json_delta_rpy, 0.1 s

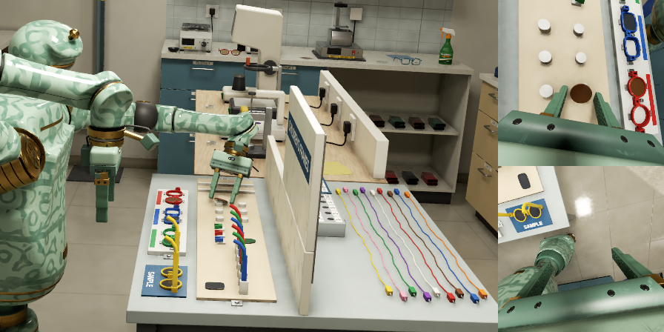R 286 -379 227, 0 0 -100, 0 -100 0, 110. L 538 318 21, -24 -45 -86, -95 27 12, 49. Base. Camera 437 -1874 751, 7 96 -28, 100 -6 6

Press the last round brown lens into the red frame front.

{}
